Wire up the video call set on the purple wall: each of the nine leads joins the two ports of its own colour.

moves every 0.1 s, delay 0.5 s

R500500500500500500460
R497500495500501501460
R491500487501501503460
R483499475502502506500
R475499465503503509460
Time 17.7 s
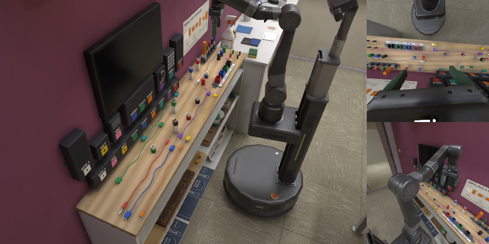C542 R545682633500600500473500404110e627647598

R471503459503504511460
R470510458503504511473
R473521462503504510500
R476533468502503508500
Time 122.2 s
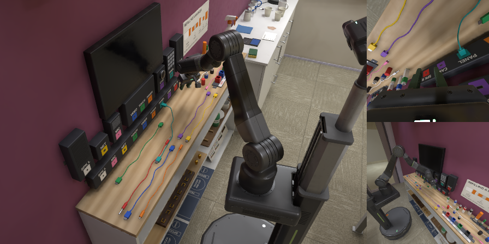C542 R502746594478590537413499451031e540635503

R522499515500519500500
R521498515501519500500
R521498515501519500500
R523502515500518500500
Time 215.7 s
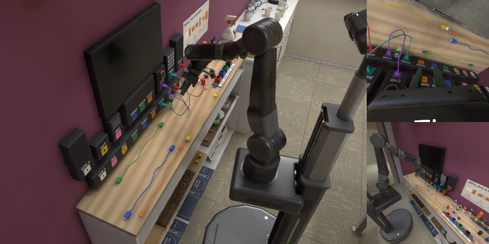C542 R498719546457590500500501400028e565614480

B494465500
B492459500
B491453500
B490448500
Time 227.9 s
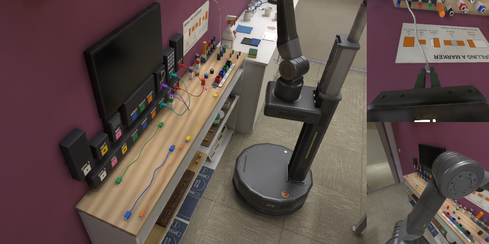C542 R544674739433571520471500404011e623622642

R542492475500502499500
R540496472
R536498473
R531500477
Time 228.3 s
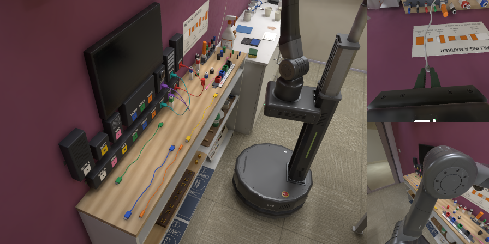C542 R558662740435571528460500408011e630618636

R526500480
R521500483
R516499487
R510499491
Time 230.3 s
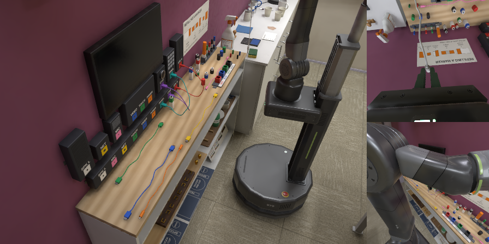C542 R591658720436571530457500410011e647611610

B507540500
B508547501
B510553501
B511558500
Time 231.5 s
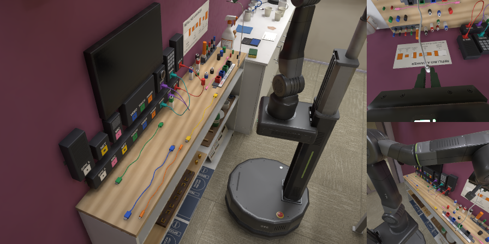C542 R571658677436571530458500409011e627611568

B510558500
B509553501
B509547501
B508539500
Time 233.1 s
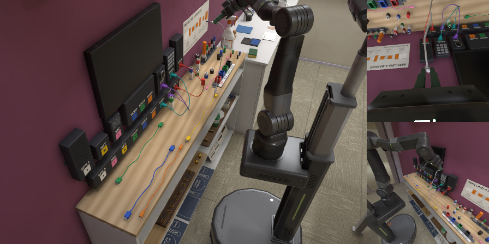C542 R539659612436571529458500409011e596611502

hold
hold
hold
hold
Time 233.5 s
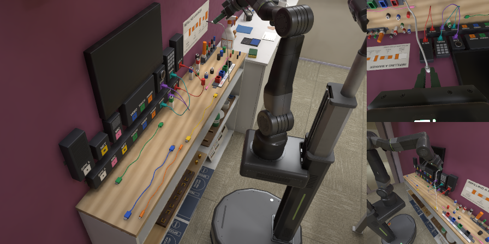C542 R539658612436571530458500409011e596611502

hold
hold
hold
hold
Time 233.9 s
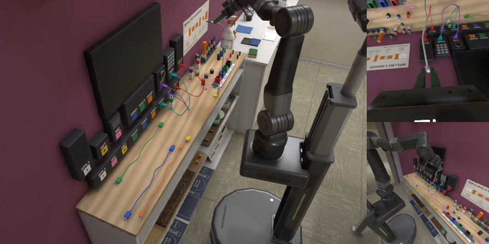C542 R539658611436571530458500409011e596611502

hold
hold
hold
hold
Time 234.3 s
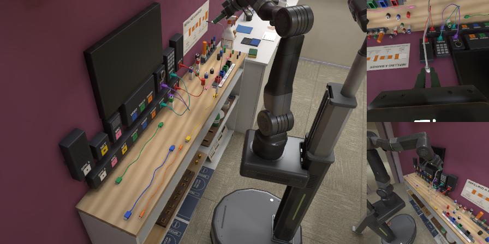C542 R539658611436571530458500409011e596611502

hold
hold
R499500497500500499500
R499501496499499498500
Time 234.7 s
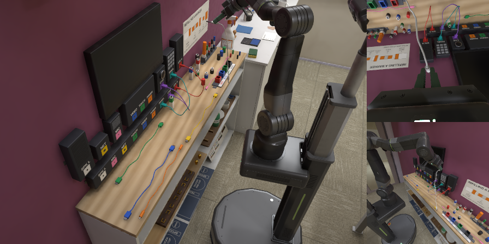C542 R539658611436571530458500409011e596611502

R498503493499498497500
R498504490498497495500
R496505485497496494500
R494507481497495492500
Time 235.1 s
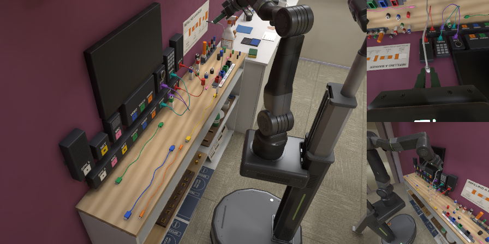C542 R539658611436571530458500409011e596611502

R492508475497493491500
R491508470497492491500
R489509464497490491500
R487508459497488490500
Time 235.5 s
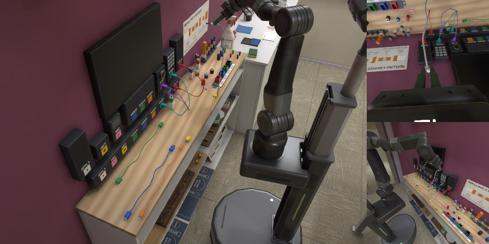C542 R539660609439574527460500408011e596611502

R484506455498487491500
R483506452499487493500
R482504449499486495500
R481502448499486497500
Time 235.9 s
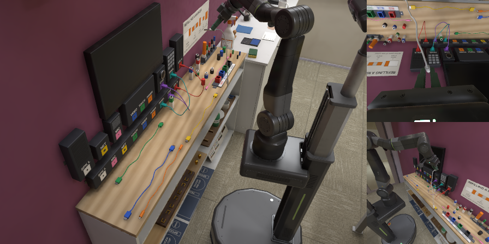C542 R536663599446583518469500405011e596610500

R479501447499486499500
R477500447499485499500
R474500450500486500500
R470500454500487500500
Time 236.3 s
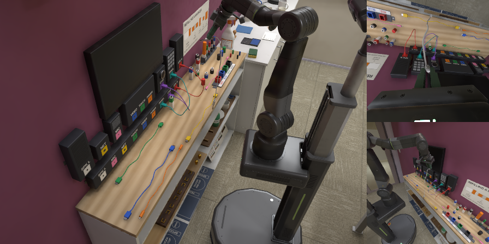C542 R529666581455589506487501401011e598610494

R466500458499487501500
R463499463499488501500
R459499469499490500500
R455500474500491500500
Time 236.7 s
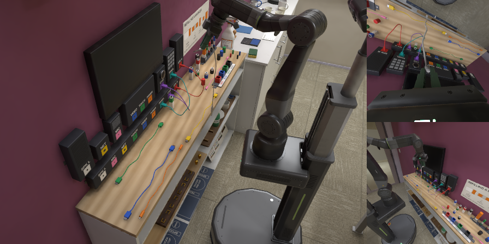C542 R520667558458591497508500400011e604610489

R452500479500492501500
R451500484499494501500
R453500489499495501500
R456500492500496501500
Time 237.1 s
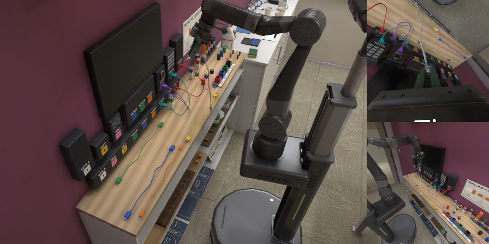C542 R506667540460591489527500404011e603610490

R463499494500497501500
R469499496500498500500
R476499497500498500500
R481499498
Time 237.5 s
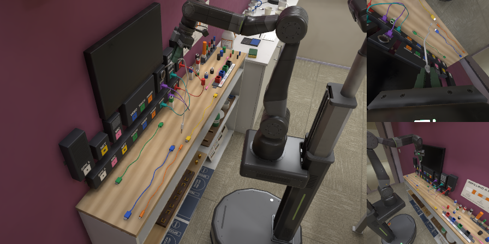C542 R486667531462591484538500407011e590611495

R488499498500499501500
R493499498
hold
hold
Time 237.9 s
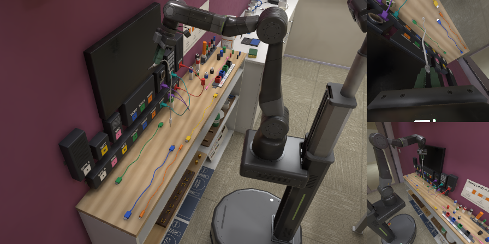C542 R469667528462591482543500409011e576613499

hold
hold
hold
R503499501
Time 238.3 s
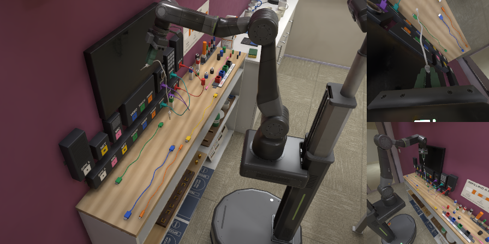C542 R463667528462591481544500410011e570615500

hold
hold
hold
hold
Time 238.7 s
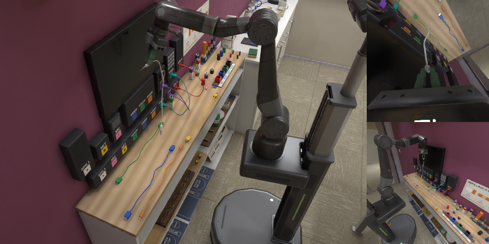C542 R462667527462591481544500410011e570615500

hold
hold
hold
hold
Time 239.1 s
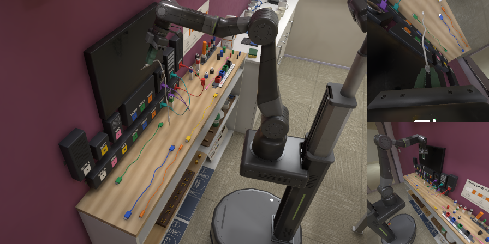C542 R463667528462591481544500410011e570614500

hold
hold
hold
hold
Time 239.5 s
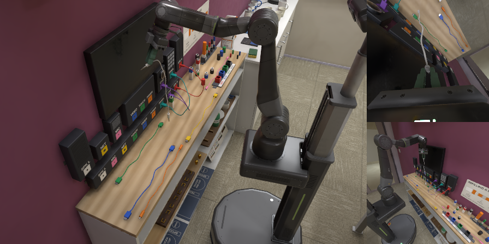C542 R463667528462591481544500410011e570614500

hold
hold
hold
hold
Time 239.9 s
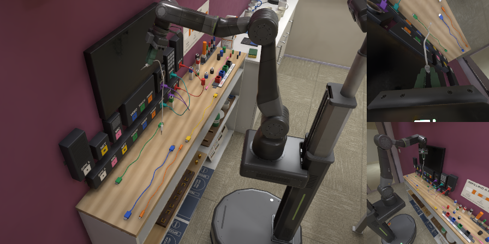C542 R463667528462591481544500410011e570614500

hold
hold
hold
hold
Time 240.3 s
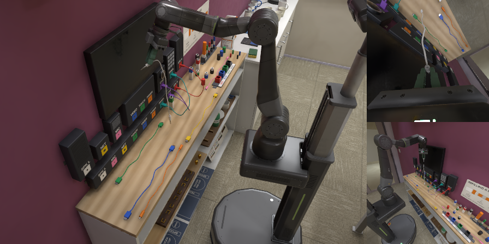C542 R463667528462591481544500410011e570614500

hold
hold
hold
hold
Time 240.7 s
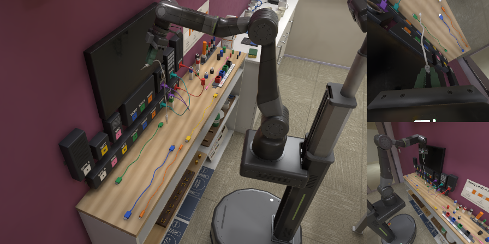C542 R463667528462591481544500410011e570614500

hold
hold
hold
hold
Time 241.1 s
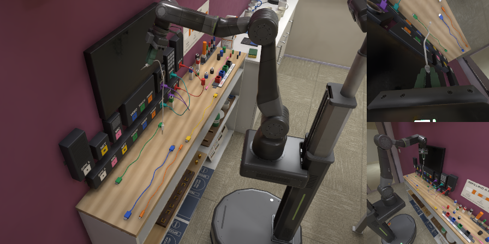C542 R463667528462591481544500410011e570614500

hold
hold
hold
hold
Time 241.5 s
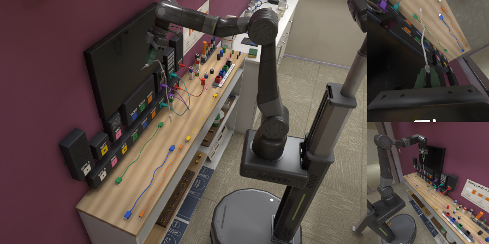C542 R463667528462591481544500410011e570614500

hold
hold
hold
hold
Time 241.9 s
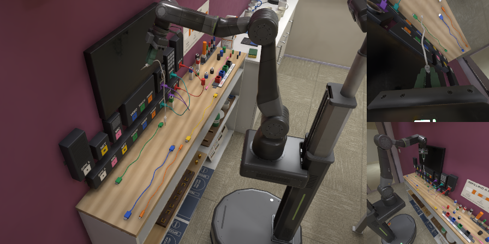C542 R463667528462591481544500410011e570614500

hold
hold
hold
hold
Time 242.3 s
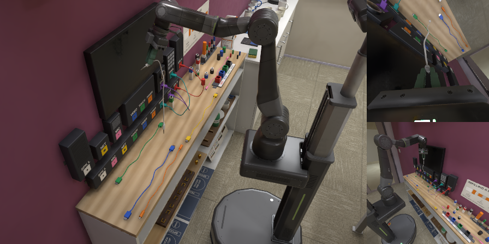C542 R463667528462591481544500410011e570614500

hold
hold
hold
hold
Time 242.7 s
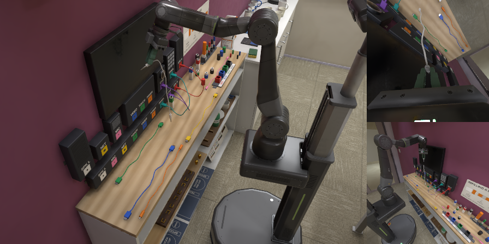C542 R463667528462591481544500410011e570614500

hold
hold
hold
hold
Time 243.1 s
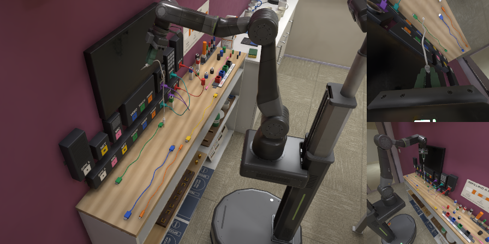C542 R463667528462591481544500410011e570614500

hold
hold
hold
hold
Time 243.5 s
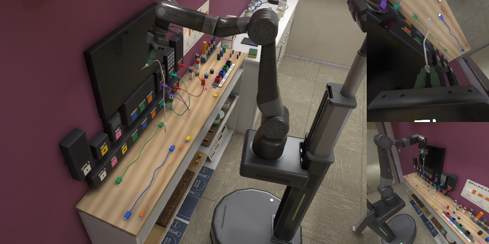C542 R463667528462591481544500410011e570614500

hold
R501501499
R501504498
R500507494
